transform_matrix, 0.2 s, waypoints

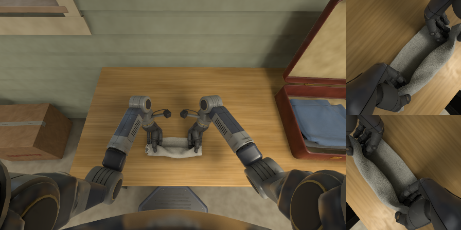R 335 -93 838, -83 -2 -55, 52 32 -79, 20, tips 15 29 124, 22 64 126, 4 64 125, -13 64 122, -27 67 109. L 333 82 838, -83 -2 -56, -54 29 79, 9, tips 15 -35 125, 21 -59 125, 4 -58 126, -13 -52 121, -28 -54 109. Base. Head 1 60. Camera 100 1 1560, 50 1 -87, 2 -100 0
right matrix: -0.192 0.519 -0.833 0.335 0.947 0.321 -0.018 -0.093 0.258 -0.792 -0.553 0.838; gripper: 0.020; thumb: 0.015 0.029 0.124; index: 0.022 0.064 0.126; middle: 0.004 0.064 0.125; ring: -0.013 0.064 0.122; little: -0.027 0.067 0.109
left matrix: -0.148 -0.538 -0.830 0.333 -0.956 0.293 -0.019 0.082 0.254 0.791 -0.557 0.838; gripper: 0.009; thumb: 0.015 -0.035 0.125; index: 0.021 -0.059 0.125; middle: 0.004 -0.058 0.126; ring: -0.013 -0.052 0.121; little: -0.028 -0.054 0.109
base: 0.000 0.000 0.000
head: 0.018 1.048

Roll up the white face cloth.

right matrix: -0.165 0.463 -0.871 0.337 0.949 0.314 -0.013 -0.093 0.268 -0.829 -0.491 0.838; gripper: 0.019; thumb: 0.015 0.030 0.125; index: 0.022 0.064 0.125
left matrix: -0.129 -0.478 -0.869 0.336 -0.956 0.294 -0.019 0.081 0.265 0.828 -0.495 0.838; gripper: 0.007; thumb: 0.015 -0.035 0.124; index: 0.021 -0.059 0.126
head: 0.020 1.046
